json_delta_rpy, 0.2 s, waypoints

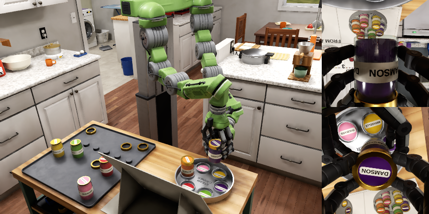R 564 -355 210, -1 0 -100, 99 -12 -1, 40, tips 19 -29 146, 18 27 146, -18 27 145, -18 -28 146. L 561 -351 159, 22 -91 -35, 97 23 0, 49, tips 19 33 146, 18 -32 146, -18 -31 146, -18 34 147. Base. Camera 1075 -1181 883, -62 63 -46, 73 68 -5

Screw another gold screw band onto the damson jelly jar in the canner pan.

{"right": {"position": {"x": -0.3, "y": 0.6, "z": 0.6}, "rotation": {"roll": 0.1, "pitch": -0.2, "yaw": -0.5}, "grip": 0.20, "thumb": {"thumb_x": -1.3, "thumb_y": 29.6, "thumb_z": -11.5}, "index": {"index_x": 2.0, "index_y": -41.2, "index_z": -21.0}, "middle": {"middle_x": 2.0, "middle_y": -40.1, "middle_z": -20.0}, "ring": {"ring_x": 2.0, "ring_y": 41.9, "ring_z": -21.0}}, "left": {"position": {"x": -0.8, "y": -0.8, "z": -0.2}, "rotation": {"roll": 0.0, "pitch": -0.2, "yaw": 0.7}, "grip": 0.27, "thumb": {"thumb_x": 0.0, "thumb_y": -31.8, "thumb_z": -12.0}, "index": {"index_x": 0.0, "index_y": 42.2, "index_z": -17.0}, "middle": {"middle_x": 0.0, "middle_y": 40.2, "middle_z": -16.0}, "ring": {"ring_x": 0.0, "ring_y": -44.7, "ring_z": -19.9}}}
